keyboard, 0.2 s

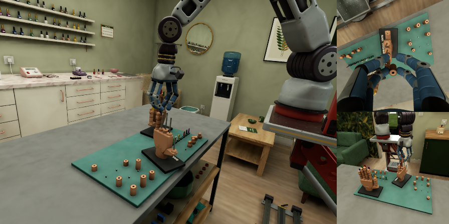R -6 173 628, 0 100 0, -79 0 -61, 13, tips 18 -14 147, 18 14 146, -18 15 147, -18 -15 147. Camera 412, 3 30 95, 100 -9 0

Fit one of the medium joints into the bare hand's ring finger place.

> d10 r3 w9
